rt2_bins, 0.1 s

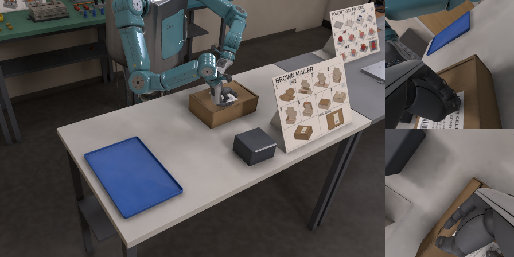R 527 -188 122, 51 76 -41, -26 -32 -91, 7, tips 15 31 124, 15 63 125, 6 43 74. L 415 -120 97, 1 -10 -100, -5 99 -10, 0, tips 13 -45 122, 21 -48 125, 5 -49 124. Base. Camera 920 -1398 905, -34 72 -60, 88 46 6

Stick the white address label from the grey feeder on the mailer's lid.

0 128 128 128 128 128 128 235 128 128 128 128 128 128 128 128 128 128 128 128 128 128 128 255 128 128 128 128 128 128 128 128 128 128 128 128
